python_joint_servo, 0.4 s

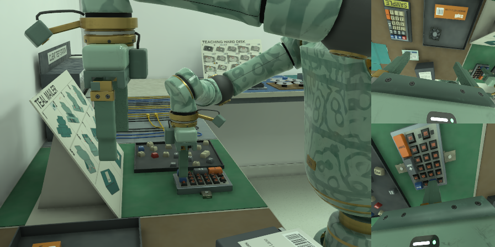R joints 70 7 -69 89 105 -130 -67, 473 8 44, 1 0 -100, -11 99 0, 0. L joints 118 49 -97 70 142 -124 64, 573 384 258, 0 0 -100, 0 -100 0, 110. Torso joints 269. Base. Camera 495 866 408, -3 -96 -27, -100 3 0
right.servo_j([1.223, 0.127, -1.201, 1.551, 1.835, -2.275, -1.176])
right.gripper.move(0.000)
left.servo_j([2.065, 0.862, -1.698, 1.230, 2.482, -2.167, 1.125])
left.gripper.move(0.110)
torso.move(0.269)
base.move(0.000, 0.000, 0.000)

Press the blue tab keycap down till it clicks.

right.servo_j([1.250, 0.134, -1.215, 1.571, 1.877, -2.286, -1.142])
left.servo_j([2.071, 0.864, -1.699, 1.234, 2.486, -2.170, 1.129])
torso.move(0.268)
